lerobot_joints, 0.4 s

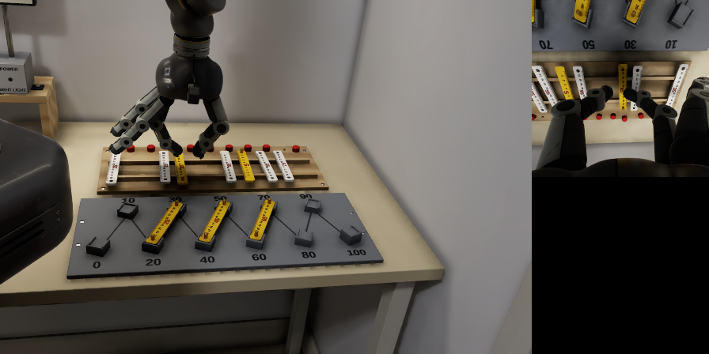R joints -1 43 9 107 -18 37 -120, 577 78 67, -2 2 -100, -58 82 3, 17, tips 0 -25 174, 30 119 162, 0 15 175, -30 123 158. Torso joints 783. Camera -144 -406 520, 79 35 -50, 45 -89 10
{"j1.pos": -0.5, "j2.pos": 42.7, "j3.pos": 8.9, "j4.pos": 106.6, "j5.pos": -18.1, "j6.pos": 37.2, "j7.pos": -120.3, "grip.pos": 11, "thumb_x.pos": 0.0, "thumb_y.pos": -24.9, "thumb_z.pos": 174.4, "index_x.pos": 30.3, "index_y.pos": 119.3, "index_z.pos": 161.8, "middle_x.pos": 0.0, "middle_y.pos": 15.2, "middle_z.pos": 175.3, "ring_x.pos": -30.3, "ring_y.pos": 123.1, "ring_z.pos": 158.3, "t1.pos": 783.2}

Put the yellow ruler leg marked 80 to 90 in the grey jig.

{"j1.pos": -1.4, "j2.pos": 45.3, "j3.pos": 9.7, "j4.pos": 103.7, "j5.pos": -19.6, "j6.pos": 38.0, "j7.pos": -122.2, "grip.pos": 17, "thumb_x.pos": 0.0, "thumb_y.pos": -26.2, "thumb_z.pos": 175.5, "index_x.pos": 30.3, "index_y.pos": 124.4, "index_z.pos": 157.0, "middle_x.pos": 0.0, "middle_y.pos": 24.0, "middle_z.pos": 177.6, "ring_x.pos": -30.3, "ring_y.pos": 125.0, "ring_z.pos": 157.3, "t1.pos": 783.2}
